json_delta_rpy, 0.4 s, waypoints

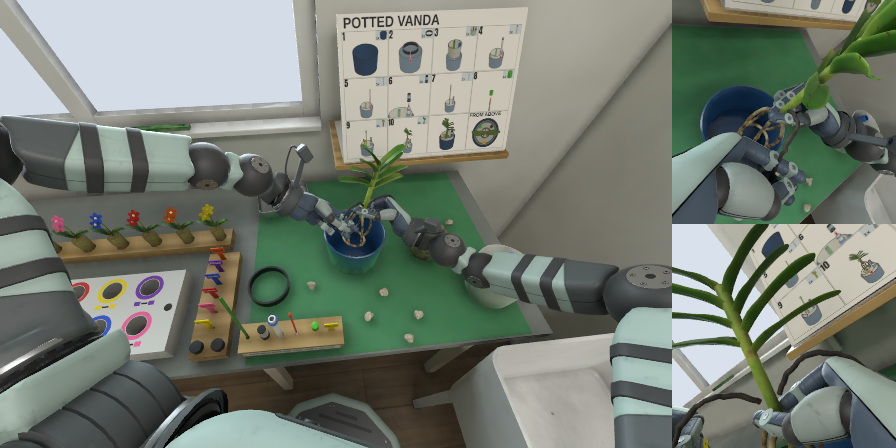R 522 72 1002, -27 96 1, 96 27 3, 0, tips 21 30 106, 15 36 103, 5 38 53, -9 37 47. L 433 75 1035, -36 -89 -26, -67 5 74, 0, tips 14 -45 99, 23 -47 107, 4 -39 102, -8 -37 45. Base. Head 15 51. Camera 128 20 1445, 60 16 -78, 25 -97 0

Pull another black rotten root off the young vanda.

{"right": {"position": {"x": 8.7, "y": -7.5, "z": -6.3}, "rotation": {"roll": -0.7, "pitch": -0.3, "yaw": -0.9}, "thumb": {"thumb_x": -5.7, "thumb_y": 26.5, "thumb_z": -11.0}, "index": {"index_x": 2.7, "index_y": -14.9, "index_z": -8.1}, "middle": {"middle_x": 0.1, "middle_y": 0.1, "middle_z": 0.2}, "ring": {"ring_x": 0.0, "ring_y": 0.0, "ring_z": 0.1}}, "left": {"position": {"x": -7.3, "y": 0.9, "z": 4.9}, "rotation": {"roll": 0.2, "pitch": -0.4, "yaw": 0.3}, "thumb": {"thumb_x": 1.0, "thumb_y": -12.5, "thumb_z": -8.5}, "index": {"index_x": -6.9, "index_y": 18.5, "index_z": -7.5}, "middle": {"middle_x": -0.5, "middle_y": 6.2, "middle_z": -3.7}, "ring": {"ring_x": 0.0, "ring_y": 0.6, "ring_z": 2.7}}, "base": {"forward": -0.1, "left": 0.0, "turn_left": 0.0}}
